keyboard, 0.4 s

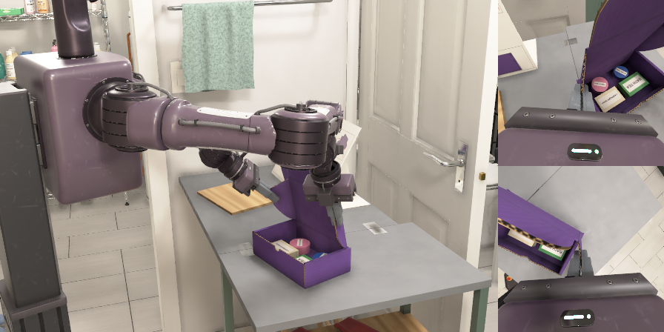R 189 554 1227, 23 94 24, 91 -12 -40, 2. L 48 575 1438, 74 66 7, -1 12 -99, 2. Base. Camera 716, -1 32 95, 100 4 0

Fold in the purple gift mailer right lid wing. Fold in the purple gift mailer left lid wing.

R> a12 f3 w4 i4 e16 x2 L> f4 s15 k2 q16 l4 x2
